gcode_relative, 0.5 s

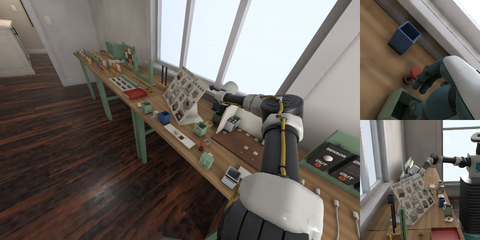R 400 -800 80, 0 1 -100, 16 -99 -1, 18, tips 15 30 124, 24 63 126, 6 63 125, -10 40 66, -21 39 60. Base. Head -45 30. Camera 145 -71 503, 51 -61 -61, -70 -71 13

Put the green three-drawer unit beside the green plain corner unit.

G91 G1 X-0.2 Y0.7 Z-6.8 A0.0 B0.0 C0.0 S17.9
